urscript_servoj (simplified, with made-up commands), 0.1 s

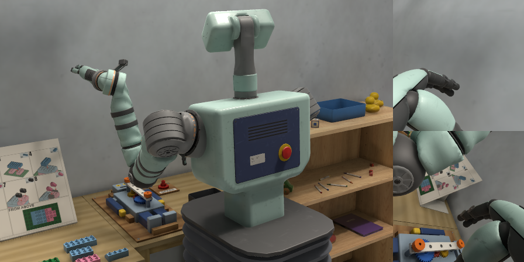R joints 61 28 -60 137 60 -107 94, 336 54 229, 19 18 -97, 72 65 26, 81, tips 13 -10 103, 20 89 104, 6 90 105. L joints 53 -4 17 124 15 -91 82, 566 216 491, 86 -44 -26, -51 -78 -38, 81, tips 13 10 103, 20 -89 104, 5 -89 105. Torso joints 303. Base. Camera -1023 862 754, 80 -54 -27, -56 -83 -2
right: servoj([1.0585, 0.4914, -1.0396, 2.3895, 1.0478, -1.8722, 1.6379])
right: rq_move(0)
right: set_thumb([0.013, -0.010, 0.103])
right: set_index([0.020, 0.089, 0.104])
right: set_middle([0.006, 0.090, 0.105])
left: servoj([0.9272, -0.0782, 0.3025, 2.1630, 0.2613, -1.5918, 1.4352])
left: rq_move(0)
left: set_thumb([0.013, 0.010, 0.103])
left: set_index([0.020, -0.089, 0.104])
left: set_middle([0.005, -0.089, 0.105])
set_torso([0.303])
set_base([0.000, 0.000, 0.0000])

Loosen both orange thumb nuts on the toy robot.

right: servoj([1.0454, 0.4791, -1.0583, 2.3675, 1.0095, -1.8504, 1.6199])
right: set_thumb([0.013, -0.006, 0.104])
right: set_index([0.020, 0.081, 0.105])
right: set_middle([0.006, 0.085, 0.105])
left: servoj([0.8922, -0.0379, 0.2791, 2.1679, 0.3072, -1.5765, 1.4376])
left: set_thumb([0.013, 0.006, 0.104])
left: set_index([0.020, -0.081, 0.105])
left: set_middle([0.005, -0.084, 0.105])
